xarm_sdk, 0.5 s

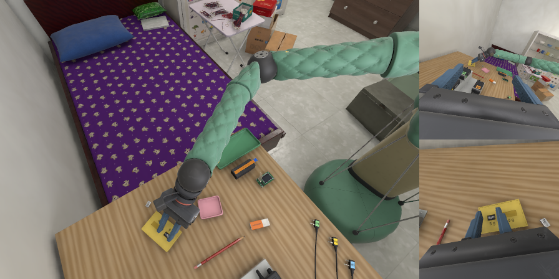R 1015 -438 45, 70 18 -69, 25 -97 0, 30. L 848 89 290, 11 -99 -7, -99 -11 8, 110. Camera 970 -282 706, -34 -41 -85, -77 64 -1
right.set_servo_cartesian([1014.5, -437.6, 45.3, 179.9, -46.1, 14.4])
right.set_gripper_position(231)
left.set_servo_cartesian([848.4, 88.7, 289.7, 131.3, -83.7, -35.0])
left.set_gripper_position(850)

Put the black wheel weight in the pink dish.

right.set_servo_cartesian([1016.3, -437.5, 32.1, 179.9, -46.1, 14.5])
left.set_servo_cartesian([848.4, 88.7, 289.7, 131.1, -83.8, -34.8])
